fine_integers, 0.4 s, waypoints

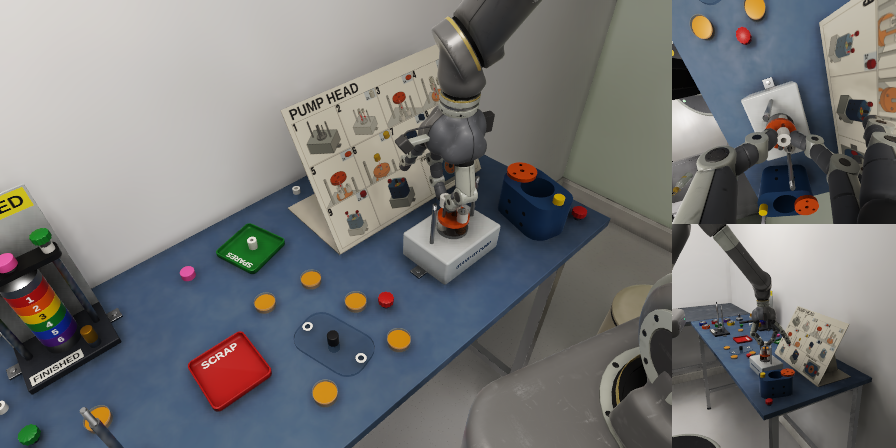R 547 -67 147, 4 0 -100, 100 -6 4, 13, tips 0 -20 175, 30 108 170, 0 16 177, -30 106 170. Base. Camera -13 329 703, 70 -23 -68, -37 -92 -7
54650,-6706,14670,22649,21388,440,1267,0,-1957,17505,3034,10772,17014,0,1640,17729,-3034,10643,17049,0,0,0

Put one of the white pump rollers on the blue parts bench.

51988,-4143,19341,21297,22757,446,0,0,-408,16844,3034,9980,17408,0,-662,16729,-3034,9886,17505,-23,0,2
